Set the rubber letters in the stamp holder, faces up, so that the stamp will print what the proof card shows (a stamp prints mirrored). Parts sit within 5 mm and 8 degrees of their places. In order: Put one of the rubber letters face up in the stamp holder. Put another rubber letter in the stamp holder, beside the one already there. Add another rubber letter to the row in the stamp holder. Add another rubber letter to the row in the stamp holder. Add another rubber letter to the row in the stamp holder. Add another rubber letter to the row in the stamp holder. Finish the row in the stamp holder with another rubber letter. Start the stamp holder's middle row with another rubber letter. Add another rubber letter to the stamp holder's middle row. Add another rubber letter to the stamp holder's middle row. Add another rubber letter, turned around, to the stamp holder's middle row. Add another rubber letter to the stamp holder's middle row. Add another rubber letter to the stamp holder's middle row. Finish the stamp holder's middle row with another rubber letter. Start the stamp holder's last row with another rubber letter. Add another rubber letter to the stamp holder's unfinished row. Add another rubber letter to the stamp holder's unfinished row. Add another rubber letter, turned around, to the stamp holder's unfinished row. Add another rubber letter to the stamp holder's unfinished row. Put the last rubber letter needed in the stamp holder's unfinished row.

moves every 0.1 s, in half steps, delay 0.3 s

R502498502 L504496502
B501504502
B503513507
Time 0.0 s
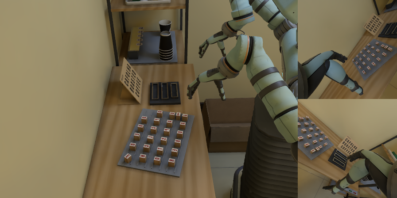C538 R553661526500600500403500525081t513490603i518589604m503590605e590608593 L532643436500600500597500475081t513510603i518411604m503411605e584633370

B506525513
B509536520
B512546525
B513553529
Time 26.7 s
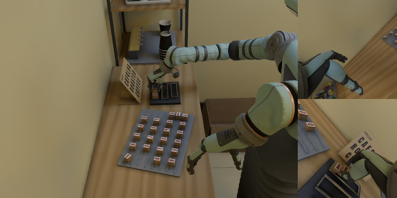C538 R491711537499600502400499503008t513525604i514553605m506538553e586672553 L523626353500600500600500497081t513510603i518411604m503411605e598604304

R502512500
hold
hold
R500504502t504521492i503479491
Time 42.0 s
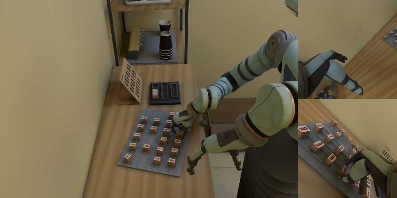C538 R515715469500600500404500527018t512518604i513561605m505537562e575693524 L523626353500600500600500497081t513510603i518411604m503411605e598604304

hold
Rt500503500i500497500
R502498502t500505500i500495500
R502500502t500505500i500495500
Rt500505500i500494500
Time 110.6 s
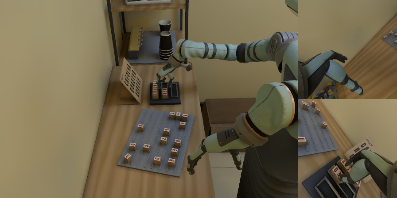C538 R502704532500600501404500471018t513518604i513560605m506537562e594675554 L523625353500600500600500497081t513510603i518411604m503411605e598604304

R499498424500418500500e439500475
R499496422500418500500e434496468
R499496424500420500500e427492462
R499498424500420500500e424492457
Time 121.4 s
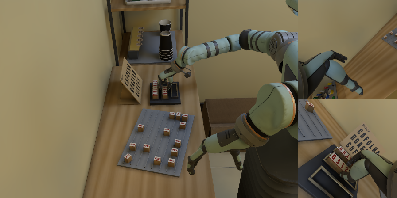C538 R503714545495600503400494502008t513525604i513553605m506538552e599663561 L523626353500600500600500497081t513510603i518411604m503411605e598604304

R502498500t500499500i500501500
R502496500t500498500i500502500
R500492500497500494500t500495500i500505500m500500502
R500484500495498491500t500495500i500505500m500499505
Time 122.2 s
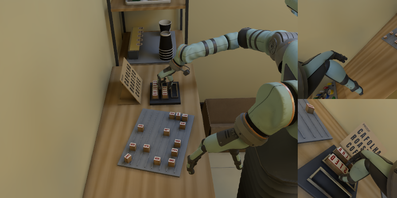C538 R503711545500600500400500501018t512518604i513560605m506537556e597659562 L523626353500600500600500497081t513510603i518411604m503411605e598604304

R515480444500508500500m500500502
R521490421498510500500m500500501
R527496406498512500500m500500501
R530496396500512500500
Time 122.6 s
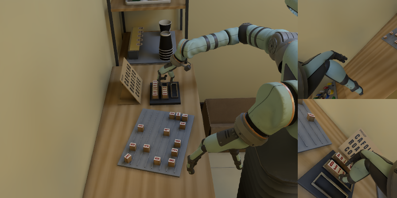C538 R504704537500600500400500505019t512518604i513561605m505537561e597656563 L523625353500600500600500497081t513510603i518411604m503411605e598604304

R530496394500512500500m500500501
R530498394498512498500
R530498394498512498500e448558454
R530498396500514500500
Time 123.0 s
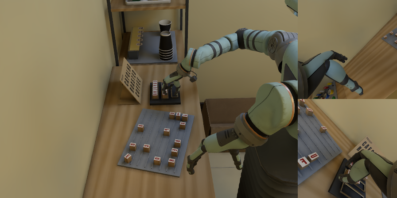C538 R510704515499600501401499514019t512518604i513561605m505537562e591663559 L523626353500600500600500497081t513510603i518411604m503411605e598604304

R529498402500512500500
R524498415500510498500
R519504439500508498500
R514508462500506500500
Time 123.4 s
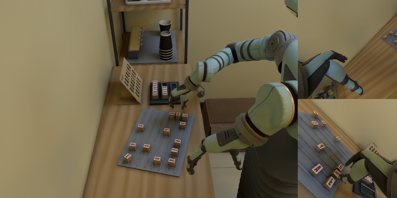C538 R516704490499600500403499524019t512518604i513561605m505537562e580676548 L523626353500600500600500497081t513510603i518411604m503411605e598604304

R508516481
R503520496
R502514502
R502506502
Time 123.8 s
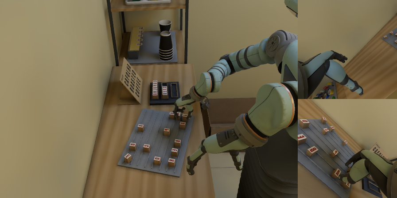C538 R518706482500600500404500528019t512518604i513561605m505537562e575682540 L523626353500600500600500497081t513510603i518411604m503411605e598604304

R502502502
hold
hold
hold
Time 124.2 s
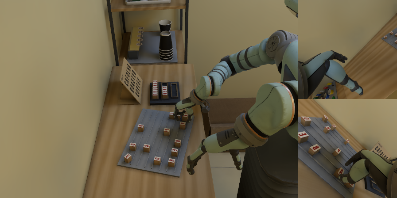C538 R519709482500600500404500528019t512518604i513561605m505537562e576683540 L523626353500600500600500497081t513510603i518411604m503411605e598604304

hold
hold
R500498504
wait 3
R502504500
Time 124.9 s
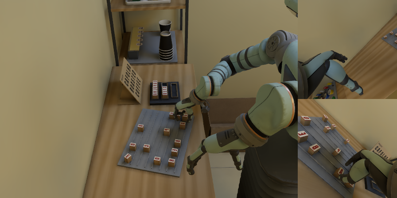C538 R518709482500600500404500528019t512518604i513561605m505537562e576682540 L523626353500600500600500497081t513510603i518411604m503411605e598604304

R502512500
R504516500
R502518502
R502516502
R502510500
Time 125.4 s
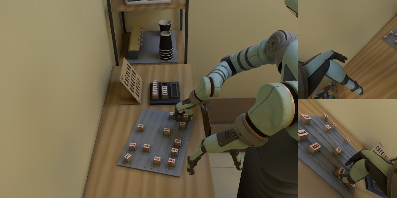C538 R518711482500600500404500528019t512518604i513561605m505537562e577683540 L523626353500600500600500497081t513510603i518411604m503411605e598604304

R502504500
hold
hold
hold
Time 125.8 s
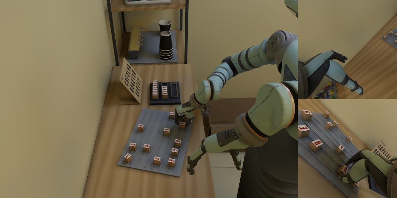C538 R518715482500600500404500528019t512518604i513561605m505537562e578684540 L523626353500600500600500497081t513510603i518411604m503411605e598604304

R502498502t500504500i500495500
hold
Rt500504500i500495500
R502498500t500504500i500495500
Ri500495500
Rt500503500
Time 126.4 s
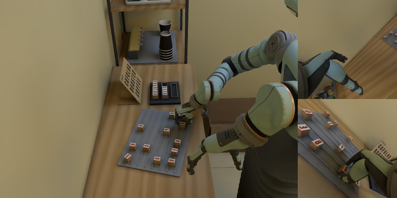C538 R519715482500600500404500528014t512521604i513557605m505537562e578684540 L523626353500600500600500497081t513510603i518411604m503411605e598604304

R502492502t501505499i501494498
R502486502t502516495i503483494m500500498
R502470500t503526490i505475488m500500497
R502454502500498500500t503528488i505474487
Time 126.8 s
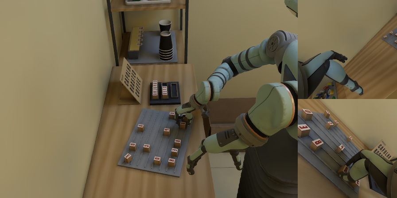C538 R519715482500600500404500528011t512523604i513554606m505537562e578684540 L523626353500600500600500497081t513510603i518411604m503411605e598604304

R501448506t503528488i505473487m500500497
R497452512
R494468531500496500500m500500497
R489484556500494500500
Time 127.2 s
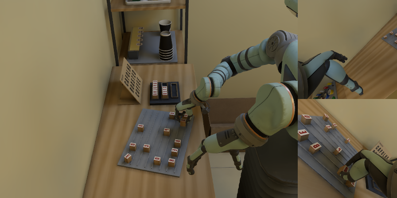C538 R519708482500600500404500527008t513524604i513552605m505537559e576682540 L523626353500600500600500497081t513510603i518411604m503411605e598604304

R483492579500492500500
R479496595500490500500m500500498
R476496604500490502500
R476496606500490502500
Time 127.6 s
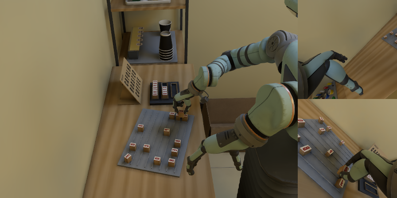C538 R516702491500600500403500524008t513525604i513553605m505537556e580675549 L523626353500600500600500497081t513510603i518411604m503411605e598605304

R476498606500488502500m500500498
R476498606500488502500
R476498606500490500500
R476498604500490500500
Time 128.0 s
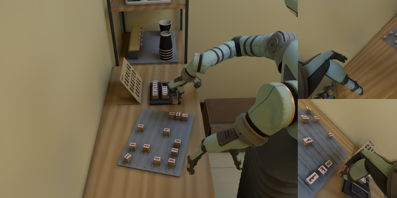C538 R511702514500600500401500516008t513525604i513553605m505537555e593664560 L523625353500600500600500497081t513510603i518411604m503411605e598604304

R477496595502490502500
R480496583502490502500
R487502560
R493504539502496502500
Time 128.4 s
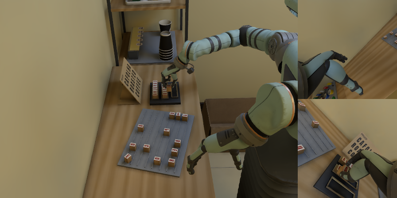C538 R506702538500600499400500507008t513525604i513553605m505537553e598656564 L523626353500600500600500497081t513510603i518411604m503411605e598604304

R498508518
R503512506
R502510500
R502504498500500500500
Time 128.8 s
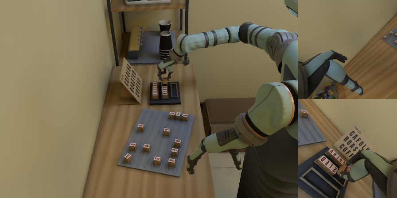C538 R503703550500600500400500502008t513525604i513553605m505537553e599656564 L523626353500600500600500497081t513510603i518411604m503411605e598604304

hold
hold
hold
hold
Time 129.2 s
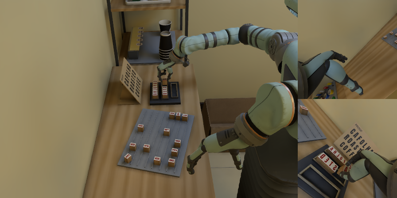C538 R503705550500600500400500502008t513525604i513553605m505537553e599657563 L523625353500600500600500497081t513510603i518411604m503411605e598604304

hold
R502496498
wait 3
R500500500500502500500
R498504500500504502500
R500510498500504502500
R502514498
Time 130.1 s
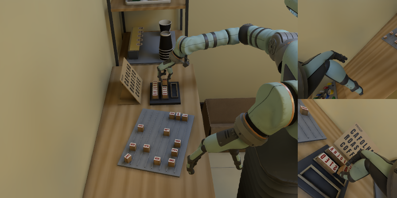C538 R503706550500600500400500503008t513525604i513553605m505537553e598657563 L523625353500600500600500497081t513510603i518411604m503411605e598604304

R502516496
R503518496
R504518498
R502516500
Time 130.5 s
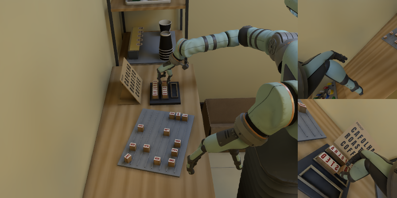C538 R502709549499600500400499505008t513525604i513553605m505537553e598660562 L523625353500600500600500497081t513510603i518411604m503411605e598604304

R500514498
R502514498t505527488m500501499
R502510500
R500508500
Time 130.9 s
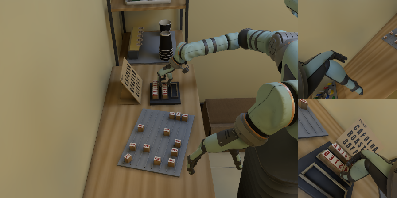C538 R502713549499600500400499505008t512525604i513553605m505537553e598662562 L523625353500600500600500497081t513510603i518411604m503411605e598604304

hold
hold
hold
R502504500t502515496i502486495
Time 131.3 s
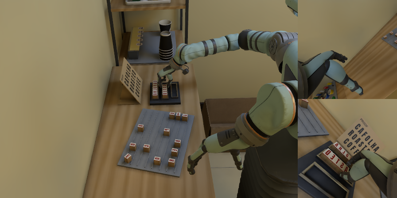C538 R502714549499600500400499505008t513525604i513553605m505538552e598663561 L524626353500600500600500497081t513510603i518411604m503411605e598604304

R502500500t500501500i500500501
Rt500499500i500501500
R502498500t500499500i500501500
Rt500499499i500502499
R502494500t500498500i500502500
R502490500t501496500i500505500m500499504
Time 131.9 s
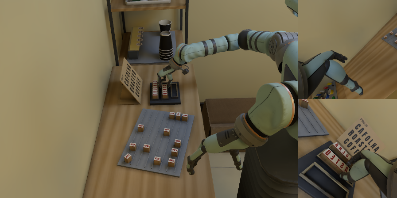C538 R502714549499600500400499505012t512522604i513554606m505538552e598663561 L523626353500600500600500497081t513510603i518411604m503411605e598604304

R502484500500500498500m500498506
R502470498m500498506
R499458494m500500505
R496458484m500501504
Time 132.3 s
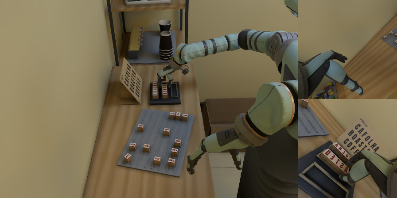C538 R502713549499600500400499505016t512519604i513558605m505537554e598662562 L523625353500600500600500497081t513510603i518411604m503411605e598604304

R490466467500502500500m500501503
R480478438500504500500
R471490413500506500500m500500501
R463496396500508500500
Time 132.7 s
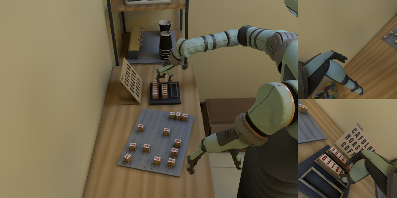C538 R501705547500600500400500505018t513518604i513560605m505537561e596658563 L523625353500600500600500497081t513510603i518411604m503411605e598604304

R460498386500508500500
R460496384498508500500
R462496382498508500500e421542431
R462496382500508500500
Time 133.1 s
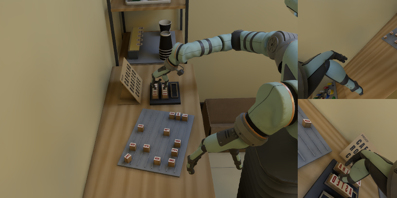C538 R494704527500600500401500510018t513518604i513560605m505537562e582665555 L523626353500600500600500497081t513510603i518411604m503411605e598604304

R460496384500506502500
R460496384500506502500
R462496384498508500500
R462498384498508500500
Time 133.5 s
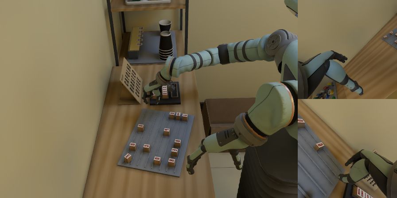C538 R484704501500600500401500517018t513518604i513560605m505537562e564673539 L523626353500600500600500497081t513510603i518411604m503411605e598604304

R462498386500508500500
R465496395500506502500
R469498409500506502500
R478504434
